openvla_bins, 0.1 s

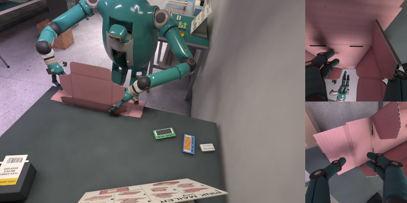R -512 -82 1027, 24 86 46, 90 -2 -43, 50, tips 0 -34 146, 12 33 146, -12 33 146. L -225 19 1005, -77 48 41, -5 60 -80, 89, tips 0 52 146, 12 -59 145, -12 -49 147. Base. Camera 1558, 12 -72 -68

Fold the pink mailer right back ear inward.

126 132 125 121 106 111 101 128 128 128 128 128 128 128 128 128 128 128 128 128 128 128 174 128 128 128 128 128 128 128 128 128 128 128 128
